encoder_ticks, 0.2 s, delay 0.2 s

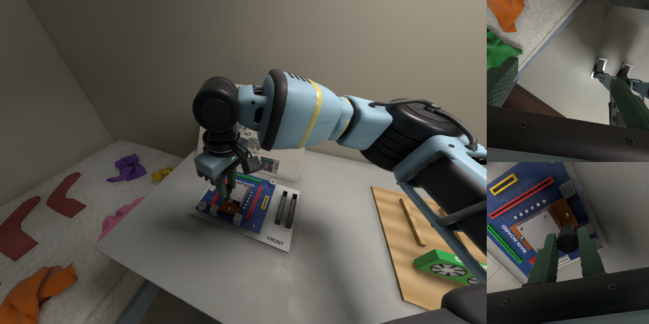R joints 127 16 -83 96 96 -98 -142, 481 -19 133, 0 0 -100, -68 73 0, 23. L joints 126 94 -85 124 -85 97 -150, 358 460 102, -1 0 -100, 0 -100 0, 110. Torso joints 335. Base. Camera 220 -14 443, 74 -13 -66, -17 -99 0
3491,2227,1101,3139,3136,936,431,23,3478,3122,1077,3458,1079,3157,339,110,335,0,0,2048

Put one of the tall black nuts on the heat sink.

3476,2230,1092,3143,3121,947,431,19,3479,3122,1078,3458,1079,3157,339,110,335,0,0,2048
